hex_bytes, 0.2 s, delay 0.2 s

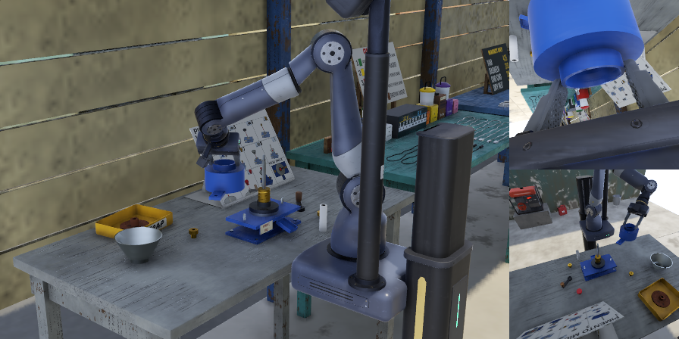R -88 529 1810, 11 71 70, -99 0 15, 65. Base. Camera 817, 0 29 96, 100 1 0

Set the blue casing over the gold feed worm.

5CC78C8848E980490A7F1800800800
